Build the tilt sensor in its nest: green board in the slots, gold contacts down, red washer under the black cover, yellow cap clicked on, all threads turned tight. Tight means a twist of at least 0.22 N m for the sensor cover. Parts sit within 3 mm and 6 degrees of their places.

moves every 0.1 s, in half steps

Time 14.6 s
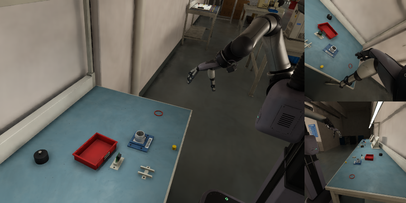C532 R557590433500600500412500547081t513490603i518589604m503590605r489590602e627537480

hold
E495510
E482535
E465567
E452592
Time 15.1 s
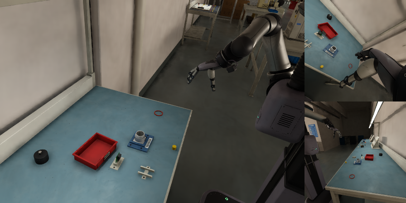C532 R557591433500600500412500547081t513490603i518589604m503590605r489590602e627537480

E448598
E457582
E473551
hold
hold
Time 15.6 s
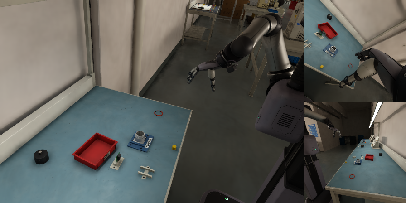C532 R557590433500600500412500547081t513490603i518589604m503590605r489590602e627537480

hold
hold
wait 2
B500501500
B502508501
B505519501
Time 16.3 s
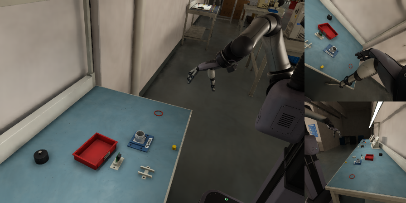C532 R557590433500600500412500547081t513490603i518589604m503590605r489590602e626537479

R495500493 B509531502
B512542503
B514551504
B515558504
B517562504
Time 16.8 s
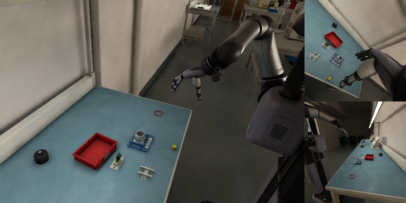C532 R537590411500600500411500546081t513490603i518589604m503590605r489590602e609537461

B517564504
B517563504
B516560504
B515555504
B513547504
